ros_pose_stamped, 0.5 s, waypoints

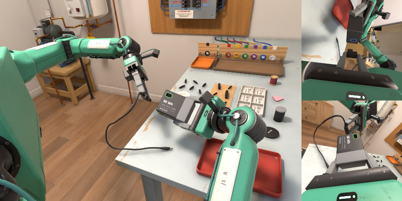R 551 -53 140, -18 94 -28, 75 32 58, 75. L 476 70 175, -17 -84 -51, -45 -40 80, 34. Camera 245 -489 527, 35 77 -54, 88 -47 -10
right_pose: {position: {x: 0.5509, y: -0.0529, z: 0.1400}, orientation: {x: -0.287, y: -0.747, z: -0.510, w: 0.317}}
right_gripper: {position: 0.0749}
left_pose: {position: {x: 0.4762, y: 0.0703, z: 0.1751}, orientation: {x: 0.834, y: -0.243, z: 0.041, w: 0.493}}
left_gripper: {position: 0.0337}

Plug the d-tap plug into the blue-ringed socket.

right_pose: {position: {x: 0.5513, y: -0.0529, z: 0.1413}, orientation: {x: -0.286, y: -0.745, z: -0.512, w: 0.319}}
right_gripper: {position: 0.0649}
left_pose: {position: {x: 0.4817, y: 0.0517, z: 0.1753}, orientation: {x: 0.834, y: -0.243, z: 0.041, w: 0.493}}
left_gripper: {position: 0.0237}
